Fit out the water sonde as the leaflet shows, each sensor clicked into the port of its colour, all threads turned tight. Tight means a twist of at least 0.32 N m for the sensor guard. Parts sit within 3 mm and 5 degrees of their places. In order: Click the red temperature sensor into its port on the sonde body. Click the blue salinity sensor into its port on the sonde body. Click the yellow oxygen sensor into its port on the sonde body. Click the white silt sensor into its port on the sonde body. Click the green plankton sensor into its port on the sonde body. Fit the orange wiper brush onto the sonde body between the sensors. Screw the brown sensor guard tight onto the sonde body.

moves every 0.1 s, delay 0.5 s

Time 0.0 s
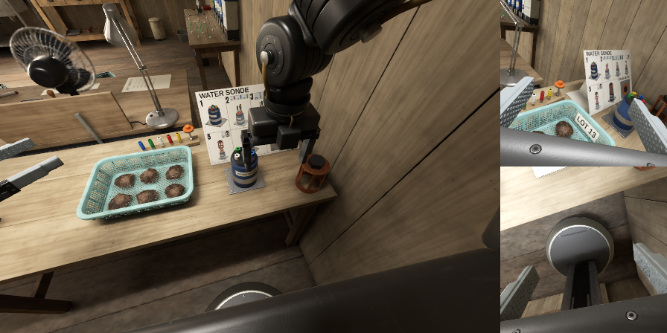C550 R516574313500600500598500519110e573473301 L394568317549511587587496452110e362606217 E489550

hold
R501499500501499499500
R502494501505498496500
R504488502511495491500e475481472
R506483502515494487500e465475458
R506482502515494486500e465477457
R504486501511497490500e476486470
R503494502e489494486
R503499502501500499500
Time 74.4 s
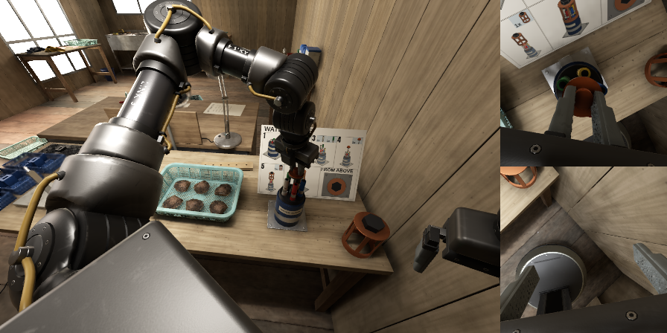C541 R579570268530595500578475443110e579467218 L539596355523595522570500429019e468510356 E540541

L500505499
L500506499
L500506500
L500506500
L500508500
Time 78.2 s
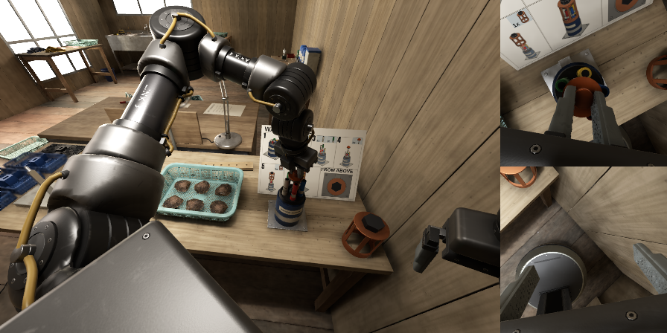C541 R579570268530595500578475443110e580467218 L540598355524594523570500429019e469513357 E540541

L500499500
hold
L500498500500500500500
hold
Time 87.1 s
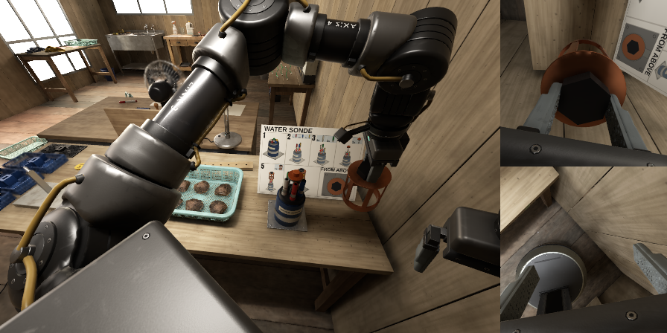C541 R579570268530595500578475443110e579467218 L579577338526596514516481597050e499502340 E540541

L461482514493487509500e483482490
L458488515493487509500e483484492
L458497516493488508500e482489496
L460504516494489507500e483496502
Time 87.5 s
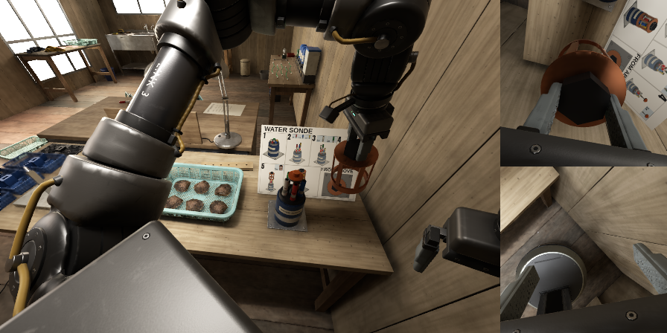C541 R579570268530595500578475443110e580467218 L566564344522597514493488599050e488492337 E540541

L470511512495492506500e488504508
R500500500 L482515507497495504500e493507510
L493519503e497509510
L498518500e499509509
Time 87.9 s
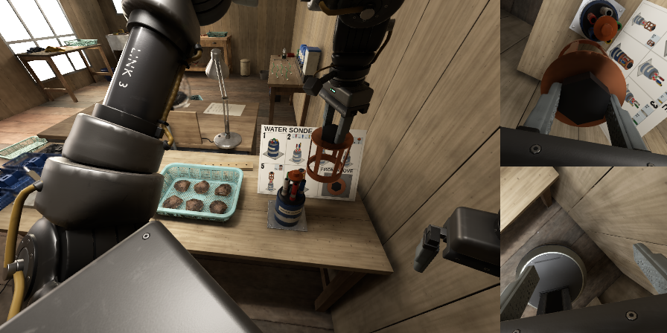C541 R579570268530595500578475443110e579467218 L550559349508600506475496597050e481486334 E540541

L500511499500500500500e500506506
Le500502502
hold
hold
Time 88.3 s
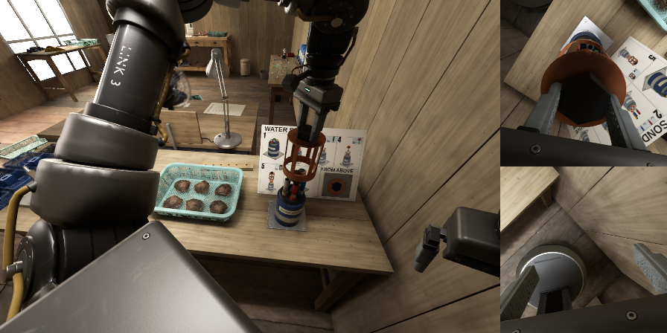C541 R579570268530595500578475443110e580467218 L539564354500600500465500594050e477489338 E540541

hold
L501501500
L502506500
L501514500
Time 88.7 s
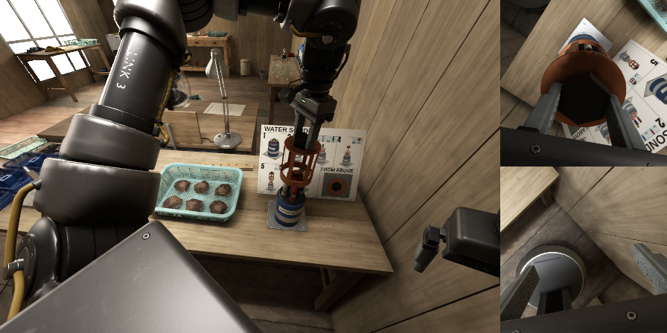C541 R579570268530595500578475443110e580467218 L539568354500600500465500594050e477490340 E540541

L500521500
L500526500
L500527499e503513510
L500524499e503511508
L499519499e502509506
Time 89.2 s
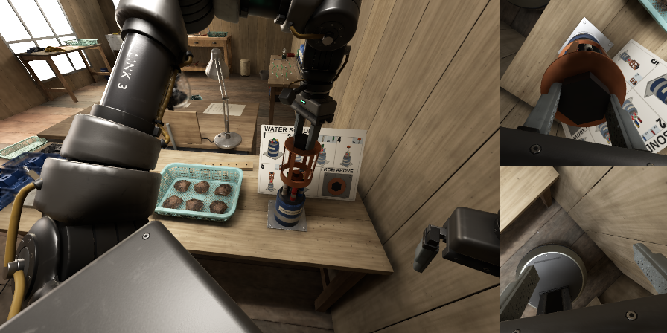C541 R579570268530595500578475443110e580467218 L539570354500600500465500594050e477492341 E540541

L499514499e502508505
L500509499e502506504
L500507500e502504503
L500507500e501503502
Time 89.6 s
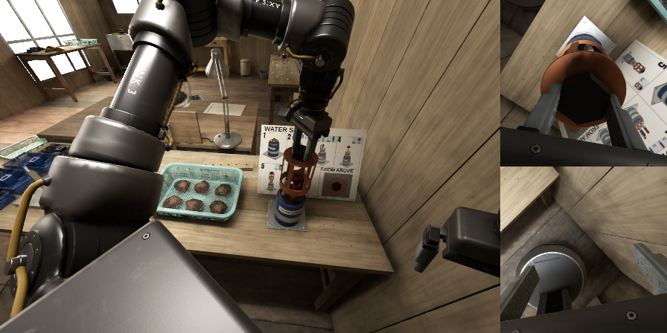C541 R579570268530595500578475443110e580467218 L539582354500600500465500594050e478498346 E540541

L500506500
L500504499
L500503499
L500502499
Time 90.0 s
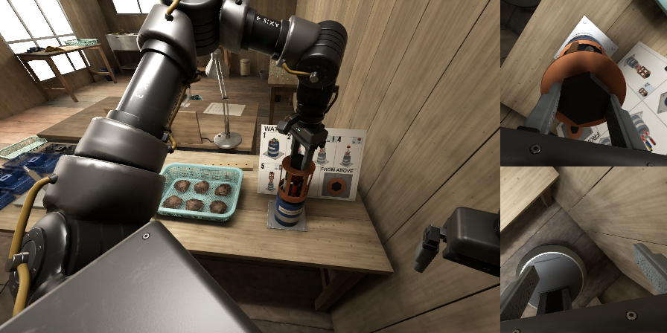C541 R579570268530595500578475443110e580467218 L539588354500600500465500594050e479500348 E540541

L501501500
hold
hold
L501501500500522500500
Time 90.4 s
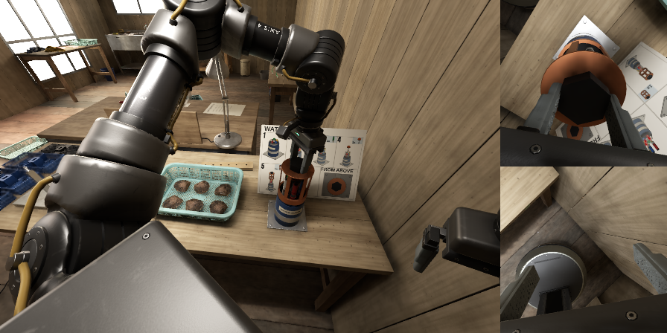C541 R579570268530595500578475443110e579467218 L539591354500600500465500594050e479502348 E540541

L501501500500545500500e500502501
L501501500500556500500
L501501500500557500500
L501501500500557500500e500501501
L501501500500557500500
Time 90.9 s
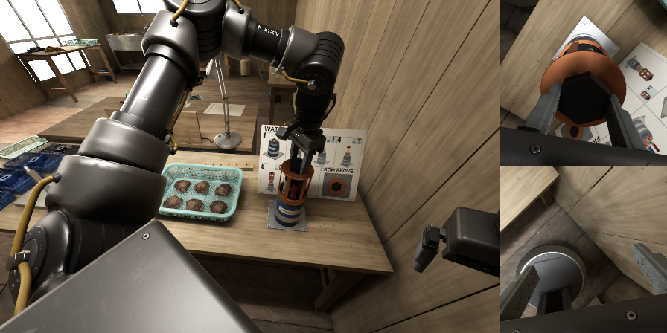C541 R579570268530595500578475443110e580467218 L539591354500600500468500595050e480502348 E540541

L501501500500558500500e500502501
L501501500500557500500
L501501499500557500500
L501501499500557500500e500502502
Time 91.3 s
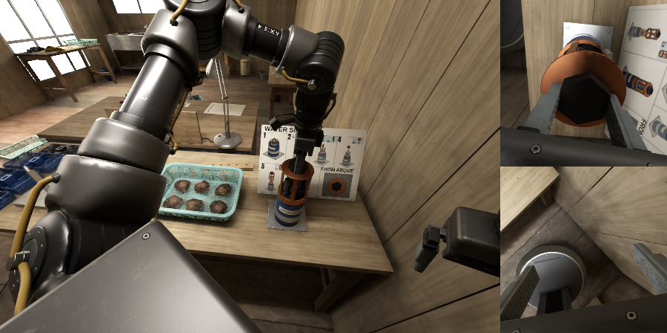C541 R579570268530595500578475443110e580467218 L539591354500600500543500590050e480501348 E540541

L501501499500558500500
L500501499500557500500
L500501499500557500500e500502501
L500501499500557500500
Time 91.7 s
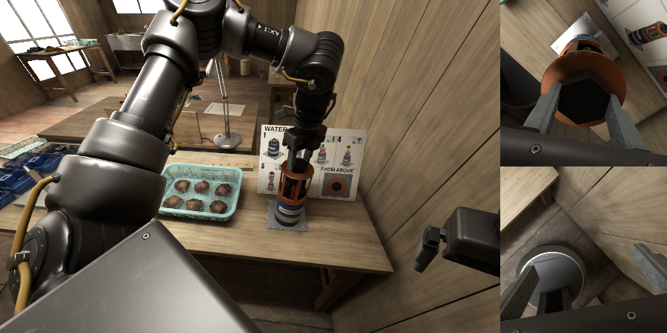C541 R579570268530595500578475443110e580467218 L539591354500600500598500521050e480501348 E540541

L500501499500557500500e501502501
L500501500500556500500
L500501500500556500500
L500501500500556500500e500503502
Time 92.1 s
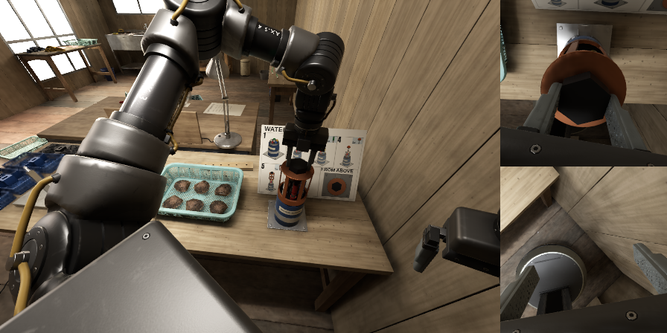C541 R579570268530595500578475443110e580467218 L539591354500600500588500452050e479501348 E540541

L500501500500557500500
L500501500500557500500
L500501500500557500500e500502502
L500501500500556500500
